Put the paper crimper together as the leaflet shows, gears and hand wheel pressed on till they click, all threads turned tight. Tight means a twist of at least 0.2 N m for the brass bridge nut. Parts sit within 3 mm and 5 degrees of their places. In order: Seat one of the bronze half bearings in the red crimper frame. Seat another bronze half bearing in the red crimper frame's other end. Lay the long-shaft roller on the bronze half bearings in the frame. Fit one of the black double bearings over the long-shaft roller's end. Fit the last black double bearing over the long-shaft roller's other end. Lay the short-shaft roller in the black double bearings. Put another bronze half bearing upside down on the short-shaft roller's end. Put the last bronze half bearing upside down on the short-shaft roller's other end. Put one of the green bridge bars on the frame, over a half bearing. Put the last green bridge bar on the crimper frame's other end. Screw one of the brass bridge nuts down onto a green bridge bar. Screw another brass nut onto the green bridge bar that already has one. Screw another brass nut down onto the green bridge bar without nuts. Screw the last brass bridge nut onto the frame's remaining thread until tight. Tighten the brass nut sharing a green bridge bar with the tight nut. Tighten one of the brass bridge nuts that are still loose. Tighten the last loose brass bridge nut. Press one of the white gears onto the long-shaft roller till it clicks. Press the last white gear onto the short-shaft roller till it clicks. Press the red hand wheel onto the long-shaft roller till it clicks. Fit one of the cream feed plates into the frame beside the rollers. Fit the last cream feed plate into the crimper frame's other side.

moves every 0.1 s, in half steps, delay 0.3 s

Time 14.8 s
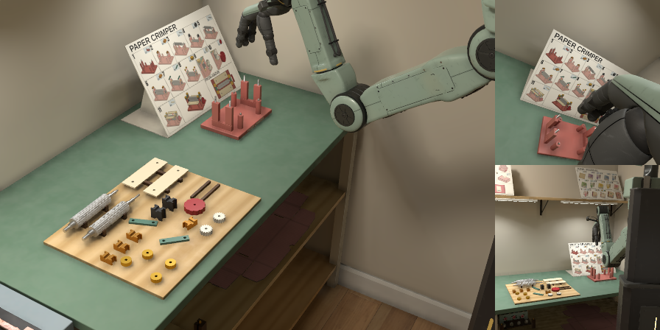C534 R510690669500600500438500579115t519487648i527625649m505626650r484626645e571703616

hold
R492508489504498504500
R481520469510492510500
R470532454507488507500
R461536448500488500500
R461534454494490494500
R469528466493494493500
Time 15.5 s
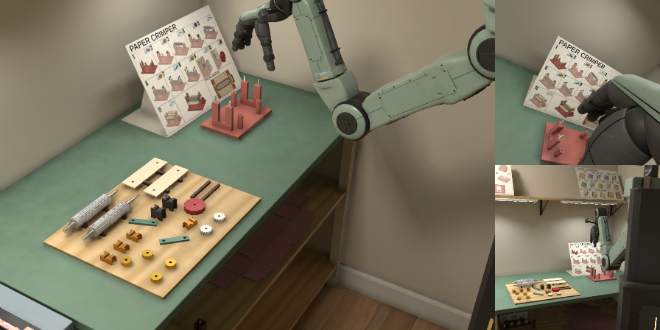C534 R508693664496600504436494576115t519487648i527625649m505626650r484626645e572707613

R483516480494496494500
hold
hold
hold
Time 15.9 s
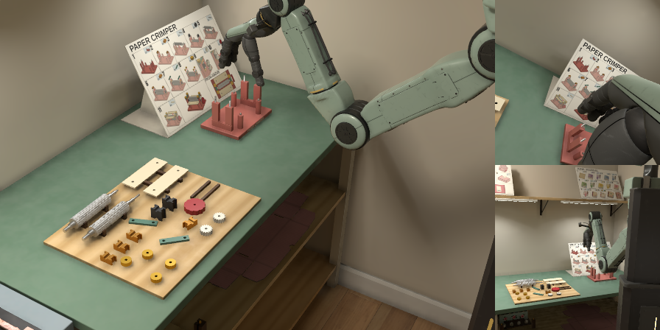C534 R500700655500600500430500572115t519487648i527625649m505626650r484626645e570709606

hold
B504500504
B514500514
B528501527
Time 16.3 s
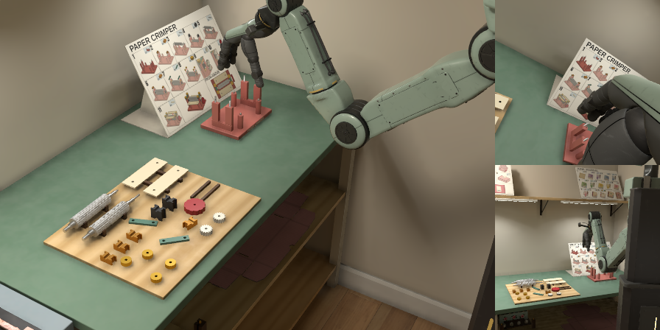C534 R500700655500600500430500572115t519487648i527625649m505626650r484626645e570709606

R493506504 B539501539
R490506504 B546502545
B550502549
B549502548
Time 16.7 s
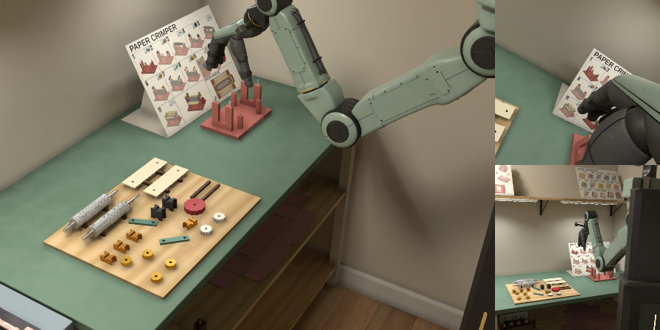C534 R486700652500600500425500566115t519487648i527625649m505626650r484626645e559709609

B543502543
B533501533
B522501520
hold
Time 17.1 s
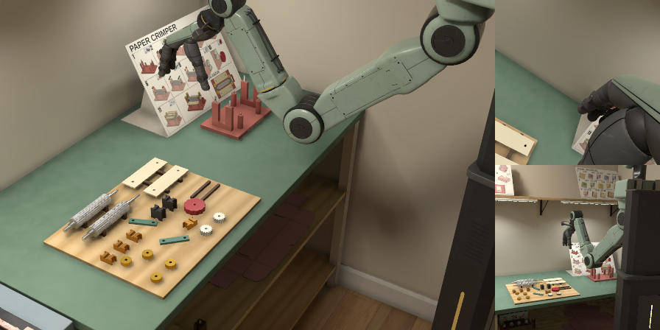C534 R461700645500600500417500556115t519487648i527625649m505626650r484626645e542709612

R507496499
hold
hold
hold
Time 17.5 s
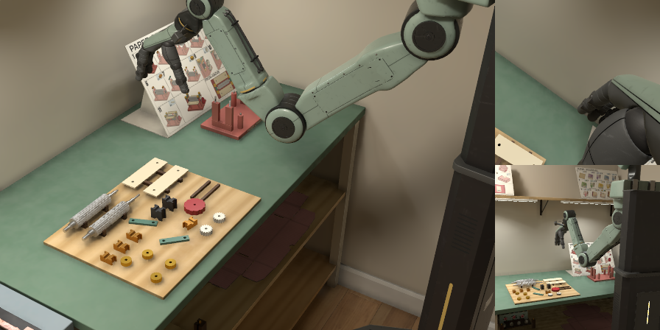C534 R451700641500600500414500551115t519487648i527625649m505626650r484626645e531709612

hold
hold
hold
hold
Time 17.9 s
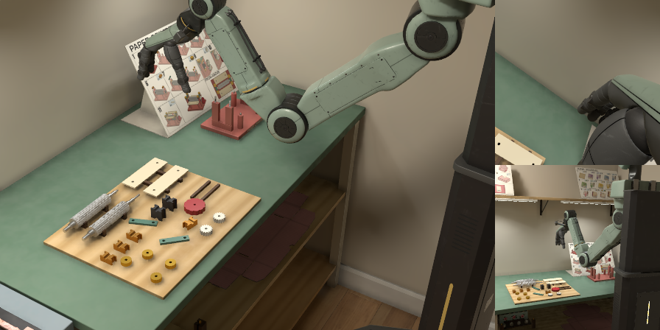C534 R451701641500600500414500552115t519487648i527625649m505626650r484626645e532709612

hold
R492516477500488500500t500502501i500498501m500498500r500498500
R487530452500476500500t500505501i500495501m500494500r500495500
R483540436500468500500t500508501i500492501m500491500r500491500
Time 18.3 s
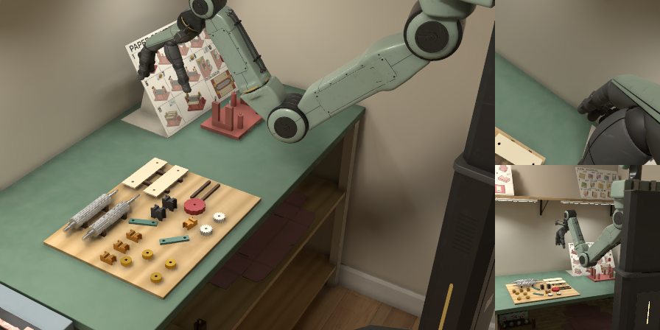C534 R452700641500600500414500552115t519487648i527625649m505626650r484626645e532709612

R480544430500464500500t500510500i500490500m500490500r500490500
R479546429500464500500t500511500i500490500m500489500r500489500
R479546429499464501500t500511500i500490500m500489500r500489500
R480546430499464501500t500511500i500490500m500489500r500489500
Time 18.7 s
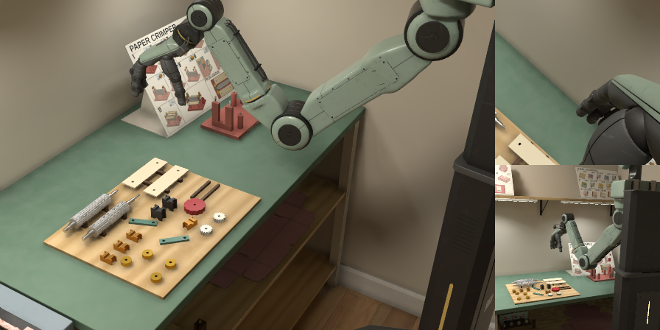C534 R448708628501600500405500531102t520496649i527616650m505617650r484617645e535713607

R481546429499464501500t500511500i500489500m500489500r500489500
R479546429499462501500t500511500i500490500m500489500r500489500
R479546429499462501500t500511500i500490500m500489500r500489500
R480546430499464501500t500510500i500490500m500489500r500489500
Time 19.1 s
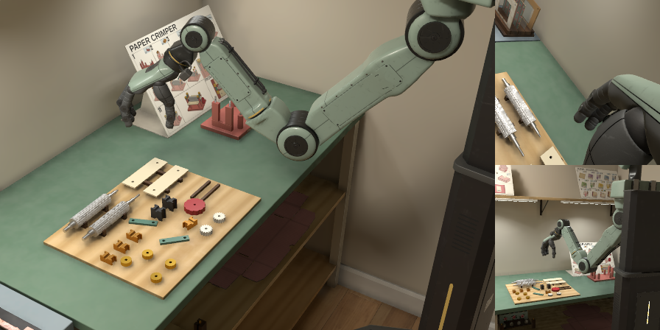C534 R443719613500600501400500503075t520509649i527603650m505603650r484604645e538717602

R480546430499464501500t500509500i500489500m500489500r500489500
R480544430500464500500t500509500i500489500m500489500r500489500
R479544429500464500500t500509500i500494500m500495500r500495500
R479544429499464501500t500508500i500494500m500495500r500495500
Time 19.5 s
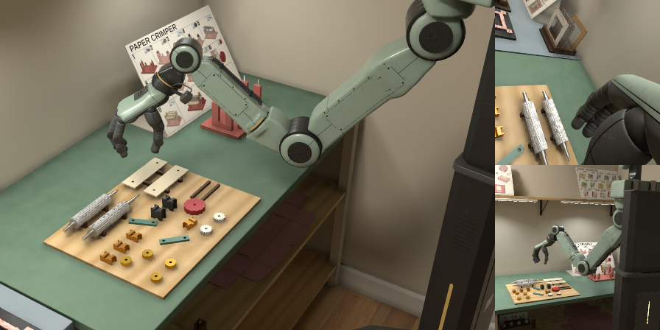C534 R439728599500600501402500478052t520520649i527592650m505591650r484591645e538718599

R479546429497464500500t500507498i500493498m500497499
R480546430497464500500t500499500i500498500m500499500r500499500
R479544429499462501500t500500501m500499500r500499500
R479546429499464501500t501508499i500496500m500498500
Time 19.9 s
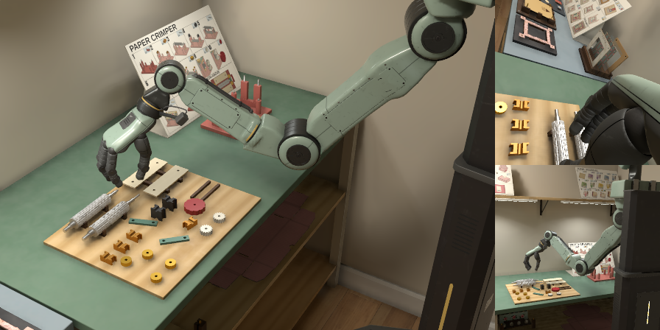C534 R434739581501600501414501449031t520531648i527581650m505582650r484582645e535716594

R479544429499464501500t500500501i501500500m500499500
R480544430499464501500t500499500i500501500
R480542433499466501500i500503500
R484534446499472501500
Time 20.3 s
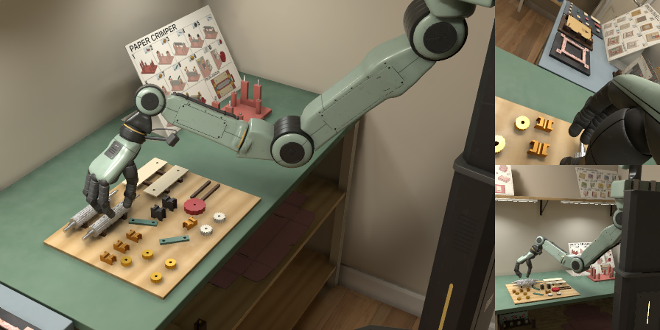C534 R430749565501600500432501427024t520536648i527578650m505580650r484581645e530711589

R488524462500480503500
R495512480500488503500
R499502493499496501500
hold
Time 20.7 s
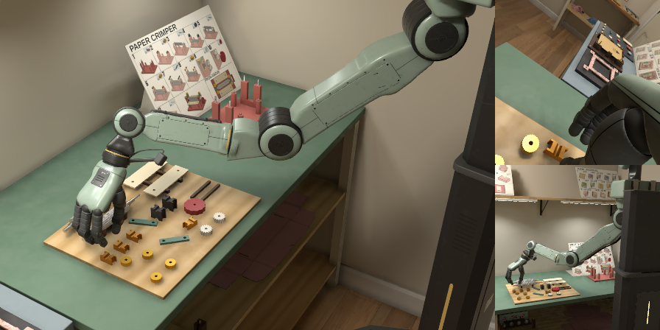C534 R426757554501600500448501415030t520531649i527581650m505580650r484581645e524705586

hold
hold
R501528499
R504554496500502500500t500502500i500499500m500499500r500498500
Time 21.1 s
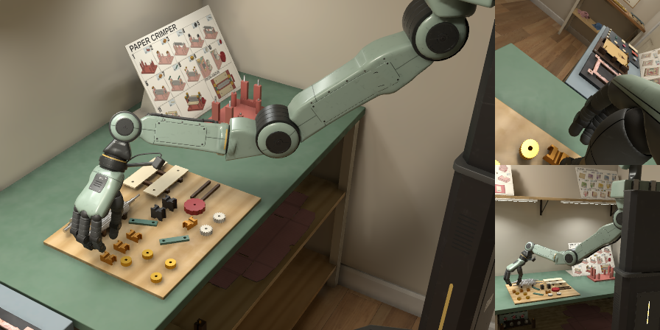C534 R426758552500600500451500413030t520531649i527581650m505580650r484581645e522703585

R504558496t500506500i500496500m500495500r500495500
R501544499r500495500
R503524500t500505500i500496500m500495500r500495500
Rt500504500i500496500m500496500r500496500
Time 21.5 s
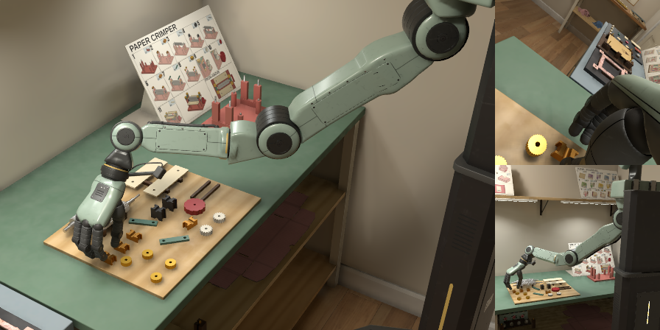C534 R426767551500600500450500413027t520533649i527579650m505579650r484579645e522703585

Ri500496500r500497500
Rt500502499i500499500m500499500r500496500
Rt501506498i500498499m500499499
Rt501511497i500497499m500498499
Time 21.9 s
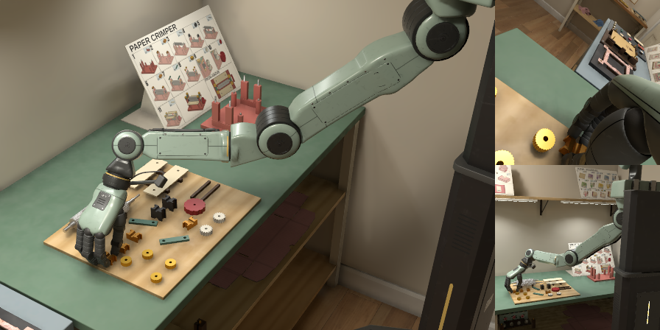C534 R427769551500600500450500413018t519537649i527575650m505574650r484574645e523703585

R500502500t501511497i500496499
Ri500495498m500497499r500499500
R500496500
R500474503500502500500r500499500
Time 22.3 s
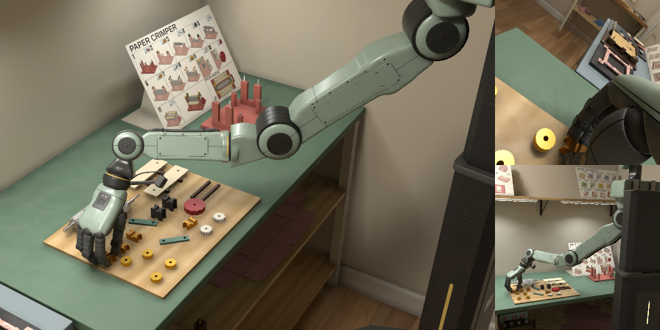C534 R427769551500600500450500413015t520540648i527574650m505574649r484571645e523703585

R503450511500506500500
R514448531500514500500m500496499
R523456553500524500500
R527464563500528500500
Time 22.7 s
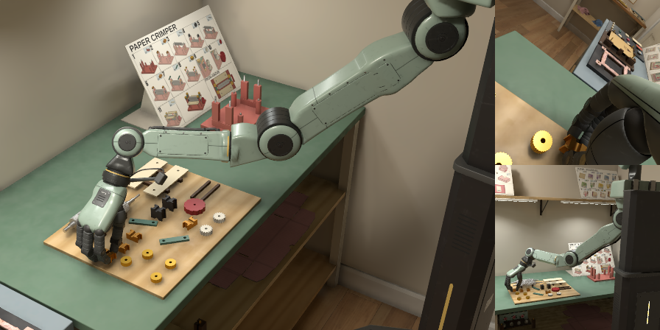C534 R427764552500600500448500414014t520540648i527574649m505574650r484570645e524705585

R531464573500534500500
R535462583499538499500
R539458593500542497500
R541456600501546499500
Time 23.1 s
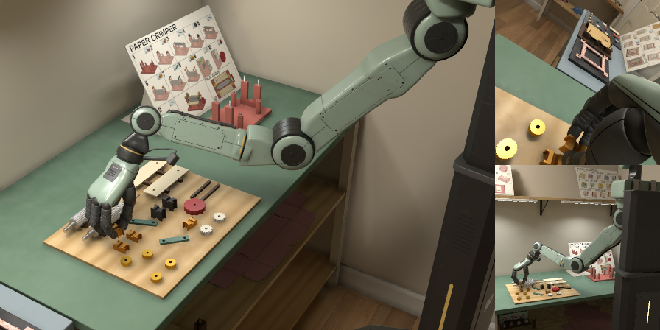C534 R433755566499600500431499427014t520540648i527574649m505573650r484570645e535716590

R543456605501548499500
R545456607500550497500
R543458608500550497500
R545462610501552499500
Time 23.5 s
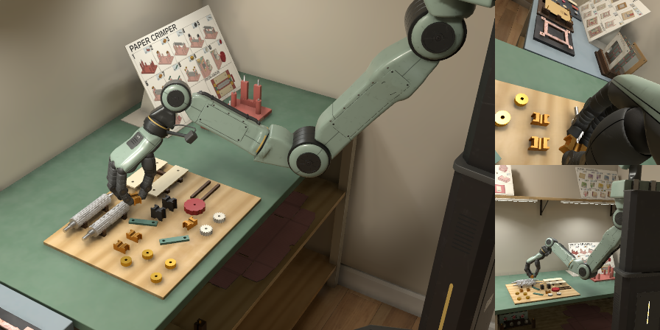C534 R442745587499600500411499455014t520540648i527574649m505573650r484570645e545723596

R546472611501552499500
R546480614501552499500
R547490615501552499500
R547496615501554499500
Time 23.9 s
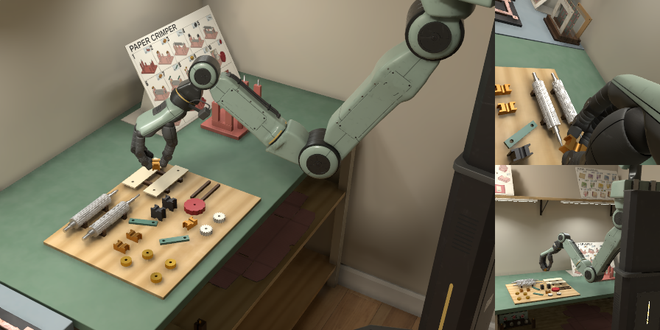C534 R450738608499600499401499488014t520540648i527574649m505573650r484570645e550726600

R547500615501554499500
R547500615501554499500
R547500615501554499500
R547500615501554499500
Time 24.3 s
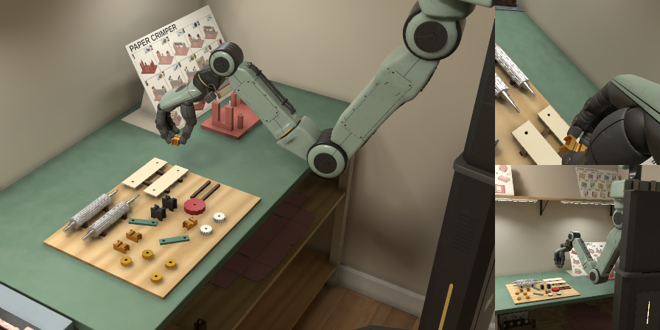C534 R462736636499600499405499533014t520540648i527574649m505573650r484570645e558729606

R547500615503554497500t499509498
R547500615503554497500
R547500618501554499500
R547500618501554499500
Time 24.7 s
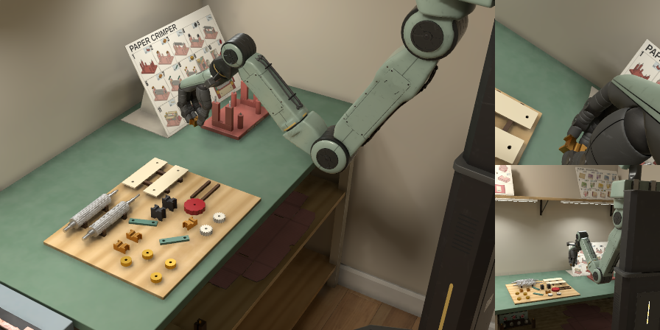C534 R471736658499600499423499564014t520540648i527574649m505573650r484570645e560729610

R547500615501554499500
R547498615503554500500
R547500615504554499500
R547500615503554497500
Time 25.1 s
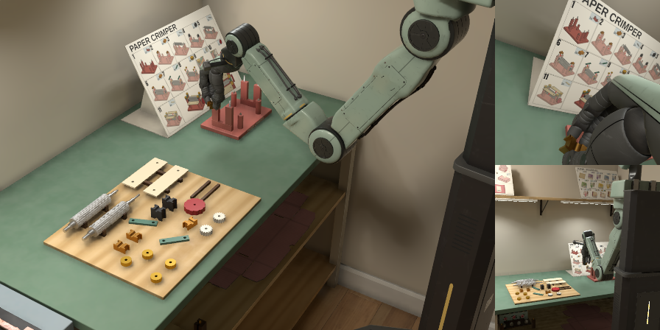C534 R483736687499600499460500591014t519540648i527574649m505573650r484570645e558726620

R547498615501554499500
R547498615501554499500
R546500614501552499500
R545502610503550500500i499495499m501495497
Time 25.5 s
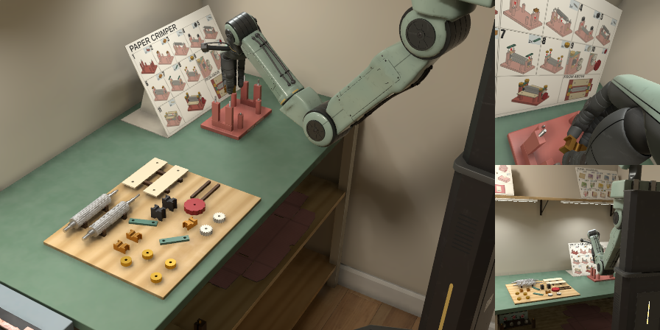C534 R492736709500600500494500600014t519540648i527574649m505573650r484570645e556721628

R542510598503544500500
R534528581501536499500
R522540557503526497500
R509544527504512499500t501509497m500496499
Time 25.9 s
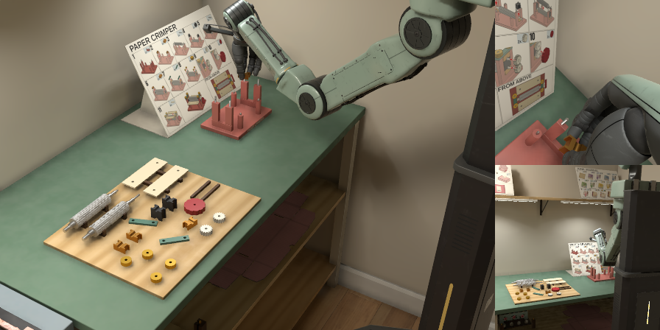C534 R503737733499600500533501594014t519540648i527574649m505573649r484570645e552710642

R503536506503504500500
R500518497
hold
hold
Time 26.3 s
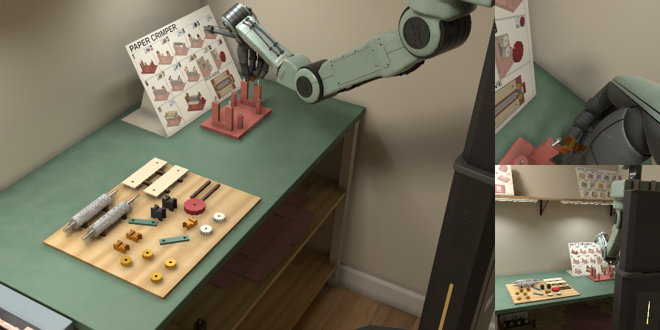C534 R507746743500600500547500588014t519540648i527574649m506573649r484570645e551703649

hold
hold
R501502501497498500500
R503506503496498501500
R503508503
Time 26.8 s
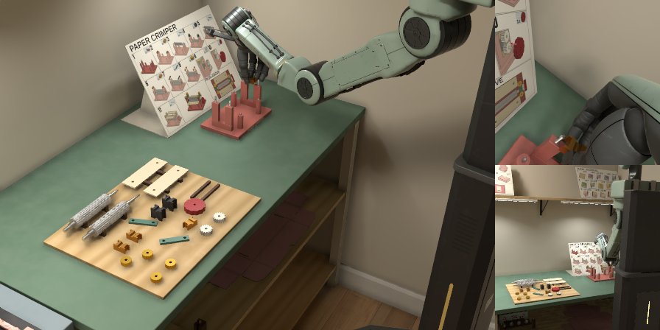C534 R507747743500600501547499588014t520540648i527574649m506573649r484570645e551703649

R501508501
R501508499
hold
R500506500
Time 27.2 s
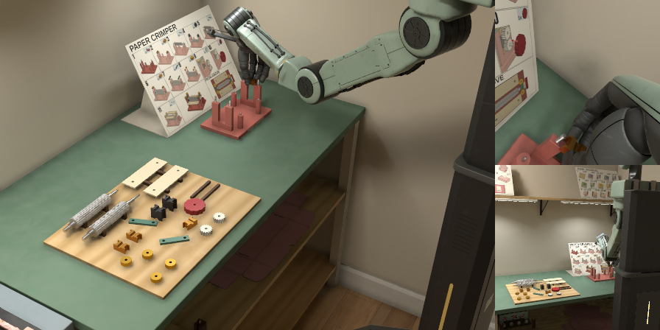C534 R507748744500600499547501589014t519540648i527573649m506573649r484570645e551703650

hold
hold
R497526500496500493500
R496546501492500486500
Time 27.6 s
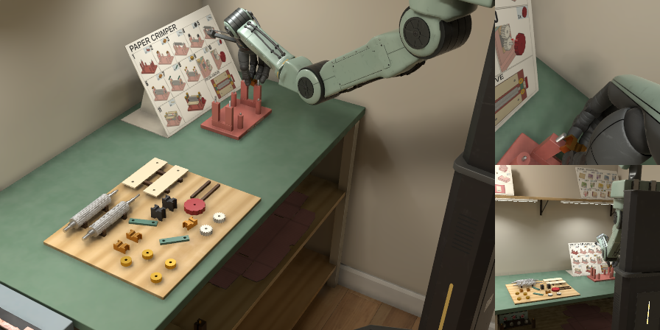C534 R507748743499600499547501588014t519540648i527573649m506573649r484570645e551703649

R494550503490500484500
R496548501492500486500
R496540499495500489500t499503500i501498500m500496499r500499500
R497532497497500494500t501503500m500501501
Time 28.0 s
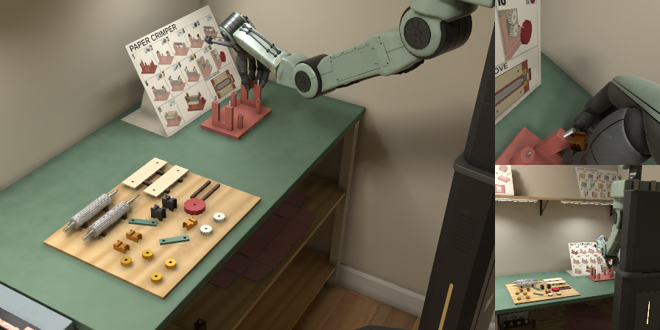C534 R507756744508600494547502588007t520545647i526570648m506572649r484570645e548697652

R499524499m500500501
R499514499r500498500
Rt500499501
R499502499t500497501i500499500
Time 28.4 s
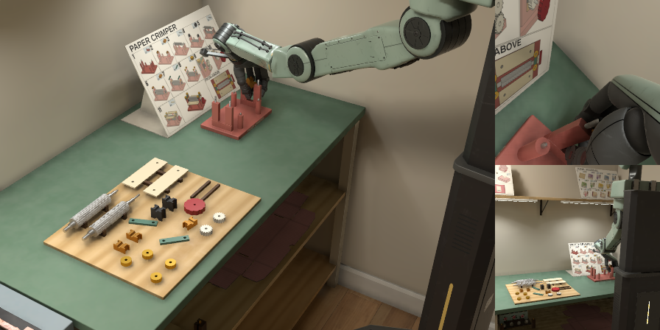C534 R507762743513599491547502588003t519549646i527571649m506570649r484569646e544691655

Rt500496501
R499492499500500500500t500496501i499500500m499500500r500499499
R499468499t500493501i500503500m500504500r500504500
R499450499t500489501i500507500m500508500r500505499
R500448500t500488501i500509501m500510501r500511500
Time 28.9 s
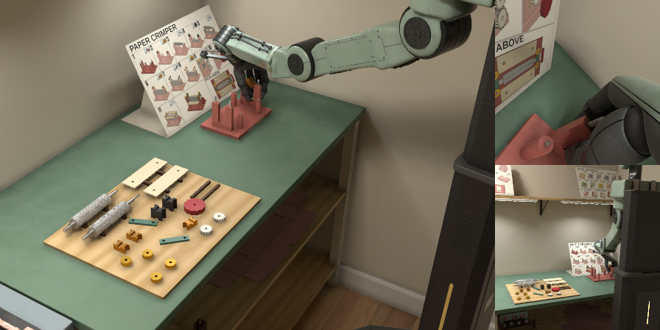C534 R507764743513599491547502588005t519547647i528571649m506570649r484569646e544690655

R500460500t500491501m500507501r500510500
Rr500507500
R500498500t500498500i500501500m500501500
hold
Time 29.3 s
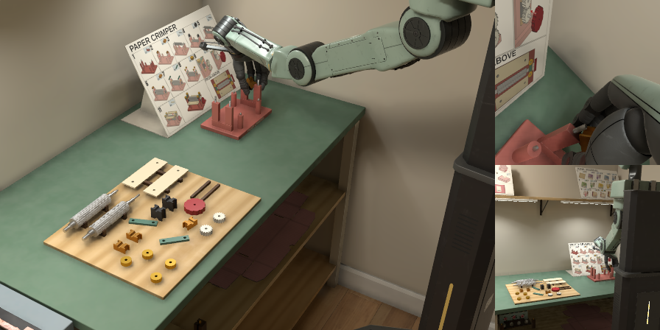C534 R506754743513599492547502588025t519535649i527579650m505579650r484577645e545693654

hold
hold
R506496503505504511500
R510494504512508524500
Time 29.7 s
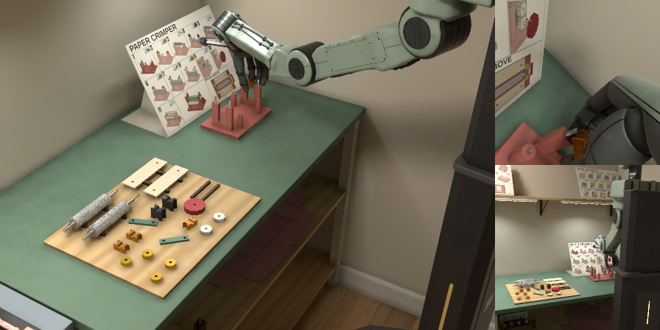C534 R507753743513599491547502588030t519532649i527581650m505581650r484581645e545692654

R513496502512510530500
R509494497512512530500
R507496496514512531500
R507498496515510530500
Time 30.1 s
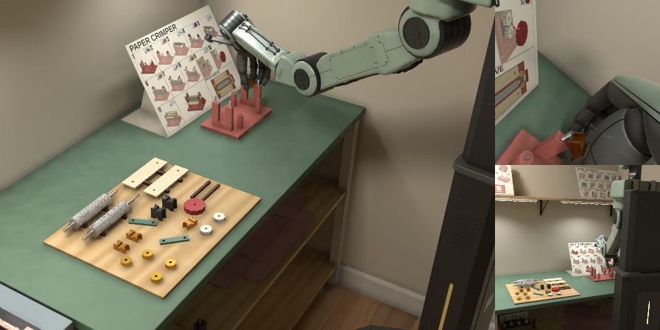C534 R507752744501600497550502587030t519532649i527581650m505581650r484581645e549699652

R507498496514510529500
R507496496515510530500
R509498497515510530500
R507500496516510529500t500502500i500498500m500498500r500499500
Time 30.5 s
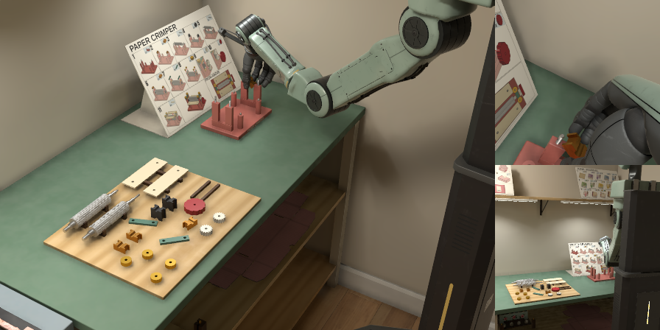C534 R508751744475597509557506582030t519532649i527581650m505581650r484581645e559713644

R506498494518508527500t500505500i500494500m500494500r500495500
R506498494515506524500t500505500
R503498497510504516500t500505500i500494500m500494500r500495500
R501500499t500504500i500496500r500495500
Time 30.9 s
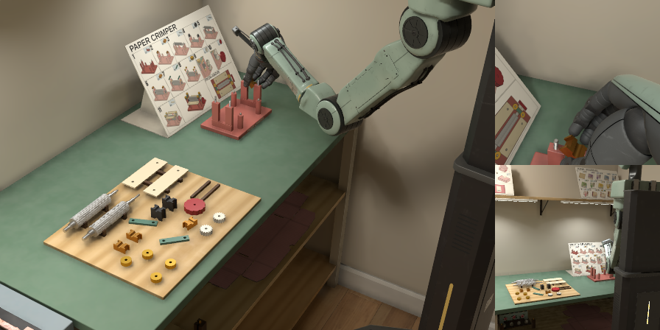C534 R509750744456587523561509579026t519533649i527579650m505579650r484580645e567722636

R500502500t500502499i500497499m500498499
Rt501506498i500496498m500498498r500493500
Rt501510497i500494498m500497498
Rt501511497r500498499
